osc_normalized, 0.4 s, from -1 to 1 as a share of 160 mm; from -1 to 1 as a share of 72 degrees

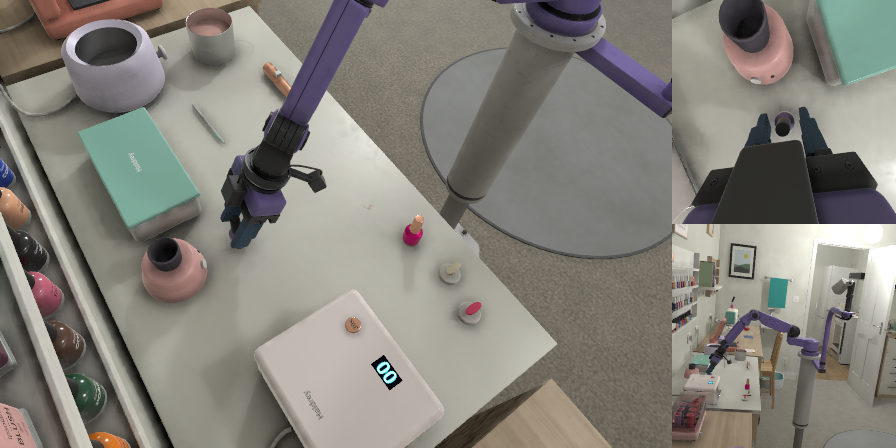R 660 -13 46, 41 -9 -91, -17 -99 2, 42. Camera 778 362 695, -34 -39 -86, -82 57 7

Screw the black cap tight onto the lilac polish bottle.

[-0.002, 0.001, 0.077, 0.020, 0.181, 0.060, 0.10]
